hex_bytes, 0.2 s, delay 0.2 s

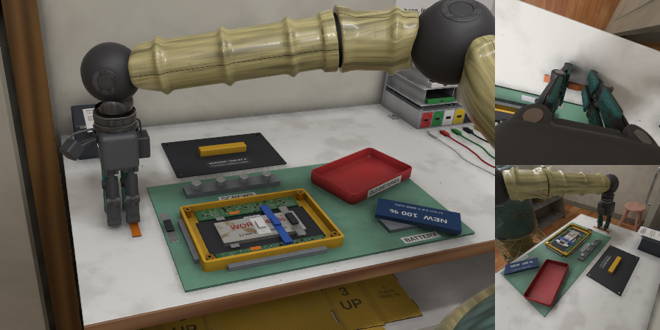R -186 489 746, 0 100 -1, -34 1 94, 29. Camera 513, 2 47 88, 100 -5 0

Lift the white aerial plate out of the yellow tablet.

7B57D3736800800800B27
